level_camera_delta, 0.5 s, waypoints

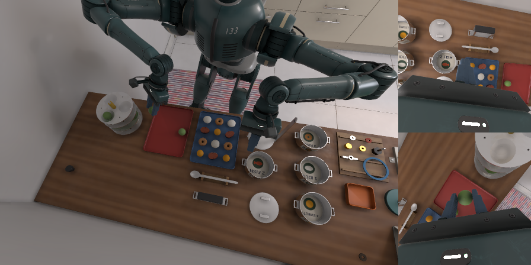R -234 645 370, -40 87 -29, -57 2 82, 34. L 141 591 181, -15 87 -48, -95 0 31, 0. Base. Camera 833, -5 93 37, 100 6 0

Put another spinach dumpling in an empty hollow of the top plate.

R385485581500494501496 L500500500500500500501 B500500500
